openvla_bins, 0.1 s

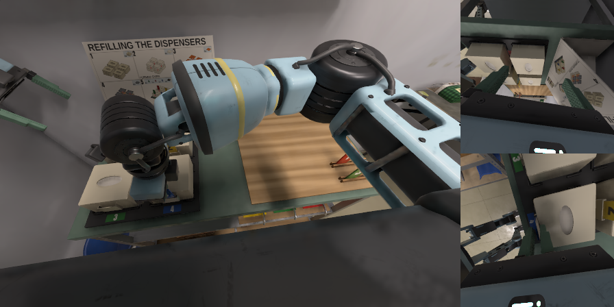R -165 90 373, -16 58 80, -15 -81 56, 13. L -490 -122 424, 57 41 72, 1 -87 49, 110. Base. Head -8 55. Camera 1303, 0 -57 -82

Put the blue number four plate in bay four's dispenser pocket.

128 128 128 129 127 128 41 128 128 128 128 128 128 254 128 128 128 128 128
